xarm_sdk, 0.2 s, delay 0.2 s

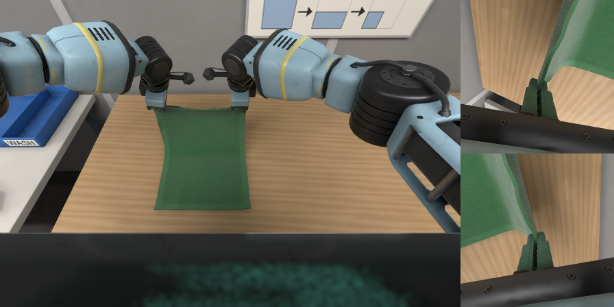R 625 -25 983, 31 1 -95, 95 1 31, 3. L 625 218 983, 30 19 -93, -95 0 -31, 3. Base. Head 0 52. Camera 89 0 1433, 62 0 -79, 0 -100 0
right.set_servo_cartesian([625.2, -24.6, 982.7, 162.1, -0.3, 90.5])
right.set_gripper_position(22)
left.set_servo_cartesian([625.4, 217.7, 982.8, -161.8, 10.4, -86.6])
left.set_gripper_position(22)
base.move(0.0, 0.0, 0.0)
head.move(0.0, 52.0)

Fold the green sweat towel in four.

right.set_servo_cartesian([615.4, -25.0, 985.8, 161.1, -0.3, 90.6])
right.set_gripper_position(3)
left.set_servo_cartesian([615.6, 217.6, 984.7, -160.5, 10.3, -86.4])
left.set_gripper_position(18)
base.move(-0.1, -0.1, 0.0)
